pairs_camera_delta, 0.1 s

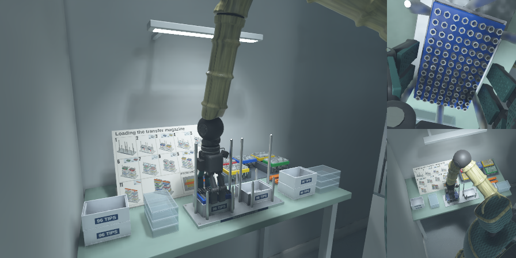R 60 222 733, 2 98 20, 40 17 -90, 88. Base. Camera 423, 0 -98 -18

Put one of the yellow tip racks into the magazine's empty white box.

position x=+0 y=-14 z=-2 | base forward=+0 left=+0 turn_left=+0.0
